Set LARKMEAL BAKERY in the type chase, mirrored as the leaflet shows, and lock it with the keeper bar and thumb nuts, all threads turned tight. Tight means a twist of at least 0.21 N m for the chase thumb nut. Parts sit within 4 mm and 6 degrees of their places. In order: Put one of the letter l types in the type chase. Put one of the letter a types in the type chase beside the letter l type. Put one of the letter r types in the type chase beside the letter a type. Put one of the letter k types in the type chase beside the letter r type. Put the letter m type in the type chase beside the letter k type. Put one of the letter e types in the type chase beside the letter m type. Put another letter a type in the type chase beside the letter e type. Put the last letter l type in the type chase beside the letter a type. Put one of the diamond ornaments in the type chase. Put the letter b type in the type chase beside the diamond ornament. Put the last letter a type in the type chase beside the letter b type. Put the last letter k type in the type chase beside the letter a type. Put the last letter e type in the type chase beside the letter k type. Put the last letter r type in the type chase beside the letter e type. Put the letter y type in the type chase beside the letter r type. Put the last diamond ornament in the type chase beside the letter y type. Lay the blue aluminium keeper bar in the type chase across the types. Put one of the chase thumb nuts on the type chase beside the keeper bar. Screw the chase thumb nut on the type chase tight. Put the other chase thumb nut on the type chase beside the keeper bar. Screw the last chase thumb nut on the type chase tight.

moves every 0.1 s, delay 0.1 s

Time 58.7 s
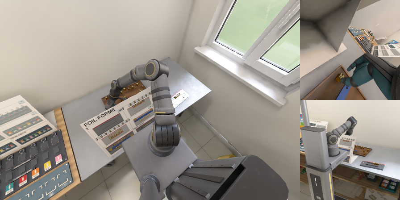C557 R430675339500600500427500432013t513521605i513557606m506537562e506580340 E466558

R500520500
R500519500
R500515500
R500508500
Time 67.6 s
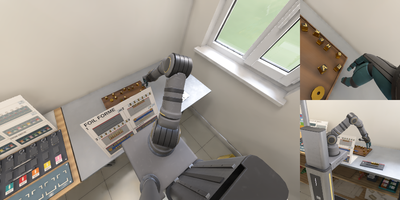C557 R487672402500600499457500590013t513522605i513558605m505537562e522567332 E466558

hold
hold
hold
hold
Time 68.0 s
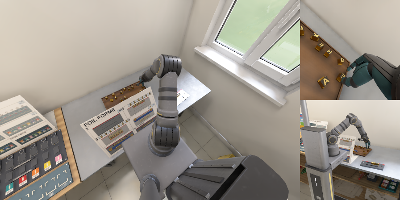C557 R481675404500600500459500591013t513522605i513558605m505537562e516570334 E466558

hold
hold
R501500500
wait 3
R501503500500501500500
R501507501
R501514502
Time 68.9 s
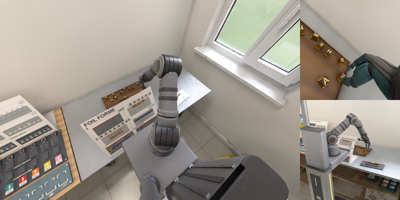C557 R481675404500600500459500591013t513522605i513558605m505537562e517570334 E466558

R501519503501500500500
R501518503
R501514502e511514507
R500507501e507508504
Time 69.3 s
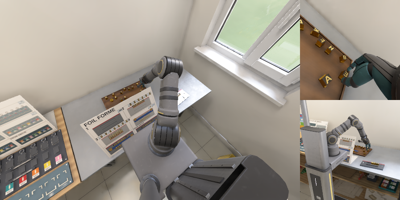C557 R482681405500600500459500591013t513522605i513558605m505537562e520575337 E466558

Re504504502
hold
R500500500
hold
Rt500504500i500497500
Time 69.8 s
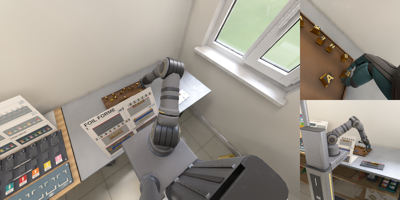C557 R482683405500600500459500591013t513522605i513558605m505537562e521577338 E466558

Rt500506500i500495500
R500500500
Rt500505500i500495500
Rt500501500
Rt500504499i500495499
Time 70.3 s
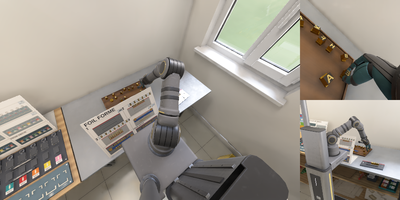C557 R482683405500600500459500591006t513526605i513553606m505537562e521577338 E466558

Rt500505498i500495498m500500497
Rt501508498i501493498
R500498500
R500488500t500507499i501494499m500500497
R503476501
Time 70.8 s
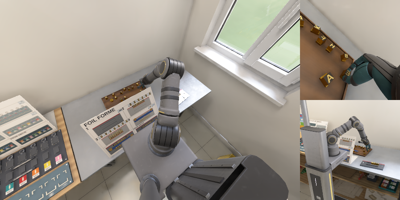C557 R482683405500600500459500591005t513527605i513553606m505537559e521577338 E466558

R517460506
R535451512
R554448516500499500500
R567455514501497500500e515479480
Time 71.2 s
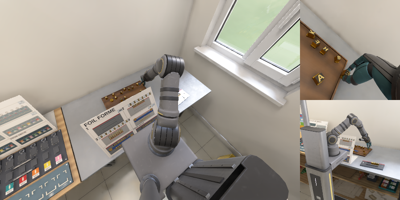C557 R486672407500600501459499591005t512527605i513553606m505537557e519569333 E466558

R570472497503493501500
R566491477505488503500
R559508455505486504500
R555517443506486504500
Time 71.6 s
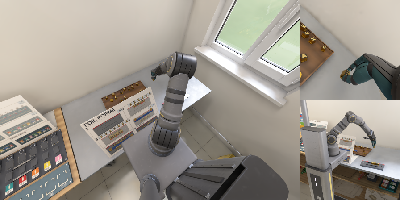C557 R509661407499600503453497588005t512527605i513553606m505537557e530563326 E466558

R555521438505488503500
R557521438504490503500e555511454
R559520440503492503500e539508458
R557520443502493502500
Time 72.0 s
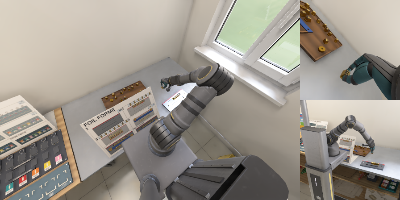C557 R528667388494599509441489580005t512527605i513553606m505537557e554566312 E466558

R546520455
R531520470500497501500
R516515485
hold
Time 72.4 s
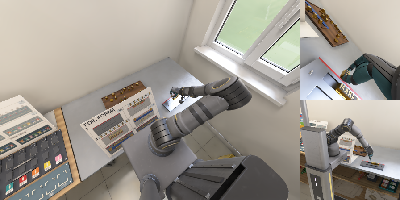C557 R544674372492599511437486576005t512527605i513553606m505537557e563569302 E466558

hold
hold
hold
hold
hold
